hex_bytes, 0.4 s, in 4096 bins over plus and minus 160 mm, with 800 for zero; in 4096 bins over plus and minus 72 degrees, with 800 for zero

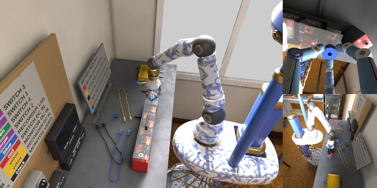R 83 922 984, 1 100 0, 41 0 91, 25, tips 0 -20 146, 17 10 146, -19 9 146. Base. Camera 1075, 1 67 74, 100 -2 0

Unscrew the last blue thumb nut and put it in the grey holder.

7F87F87FD801800272EDB800800800800800800800800800800800800
